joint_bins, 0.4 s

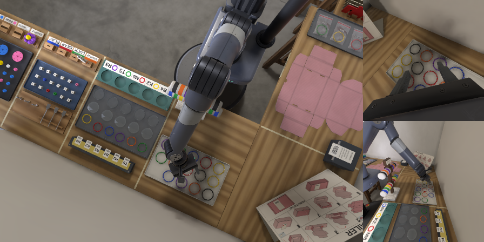R joints 2 55 77 59 37 83, 662 89 131, 41 50 -77, 77 -64 -1, 72. Torso joints 541. Base. Camera 512 -11 1108, -6 -4 -100, -41 91 -1

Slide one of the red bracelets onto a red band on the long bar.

131 152 125 153 120 95 166 128 128 128 128
